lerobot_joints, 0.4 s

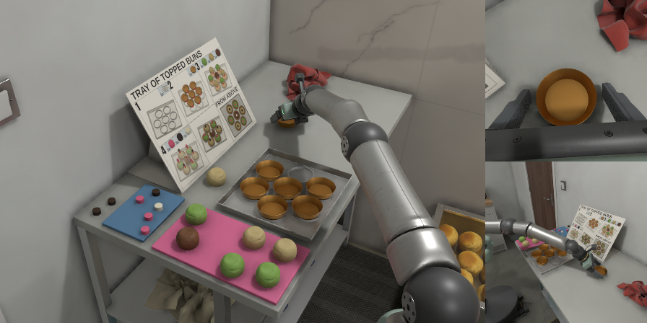R joints 43 76 3 33 14 26 -22, 719 -577 26, 62 -38 -68, -52 -85 0, 94. Torso joints 470. Base. Camera -30 603 863, 50 -63 -59, -78 -62 0
{"j1.pos": 43.2, "j2.pos": 75.7, "j3.pos": 3.1, "j4.pos": 33.1, "j5.pos": 13.9, "j6.pos": 25.7, "j7.pos": -22.4, "grip.pos": 86, "t1.pos": 470.4, "forward.pos": 0.0, "left.pos": 0.0, "turn_left.pos": 0.0}

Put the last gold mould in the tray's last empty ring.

{"j1.pos": 43.2, "j2.pos": 75.6, "j3.pos": 3.1, "j4.pos": 33.1, "j5.pos": 13.8, "j6.pos": 25.7, "j7.pos": -22.3, "grip.pos": 62, "t1.pos": 470.4, "forward.pos": 0.0, "left.pos": 0.0, "turn_left.pos": 0.0}
